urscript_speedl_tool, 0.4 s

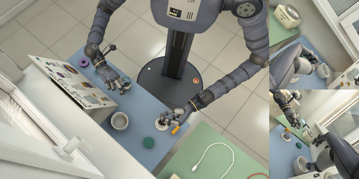R -129 972 442, 21 82 -53, 60 -54 -59, 60, tips 15 9 125, 23 85 126, 7 84 125, -10 40 66, -21 39 60. L 82 1018 322, -99 11 12, 10 -17 98, 0, tips 15 -41 124, 24 -53 126, 6 -53 125, -10 -43 56, -22 -42 51. Base. Camera 1144, -5 91 41, 100 5 0

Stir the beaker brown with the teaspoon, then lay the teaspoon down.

speedl(in_tool([0.000, 0.000, 0.000, 0.00, 0.00, 0.00]), a=5) # right
rq_move(94) # right
set_thumb([0.000, 0.000, 0.000]) # right
set_index([0.000, 0.000, 0.000]) # right
set_middle([0.000, 0.000, 0.000]) # right
set_ring([0.000, 0.000, 0.000]) # right
set_little([0.000, 0.000, 0.000]) # right
speedl(in_tool([0.009, -0.037, 0.020, 0.00, 0.00, 0.00]), a=5) # left
rq_move(255) # left
set_thumb([0.000, 0.000, 0.000]) # left
set_index([0.000, 0.000, 0.000]) # left
set_middle([0.000, 0.000, 0.000]) # left
set_ring([0.000, 0.000, 0.000]) # left
set_little([0.000, 0.000, 0.000]) # left
set_base([0.000, 0.000, 0.000])
